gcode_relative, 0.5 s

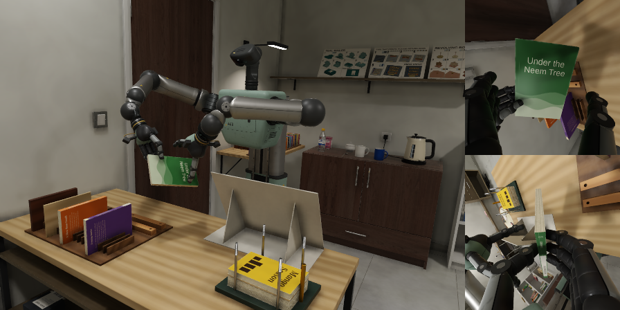R 571 -44 303, -12 66 -74, -9 -75 -66, 6, tips 0 -12 144, 23 11 146, 0 11 146, -23 11 146. L 528 61 299, -11 -71 -69, 27 65 -71, 126, tips 0 81 142, 23 -79 144, 0 -79 144, -23 -79 144. Base. Camera 1349 1002 592, -74 -64 -21, -66 75 4

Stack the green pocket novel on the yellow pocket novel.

T1 G91 G1 X-0.2 Y-0.5 Z0.5 A0.3 B-0.2 C0.1 S0.0
T2 G91 G1 X-3.6 Y-19.9 Z-15.3 A-0.2 B0.2 C0.3 S125.7
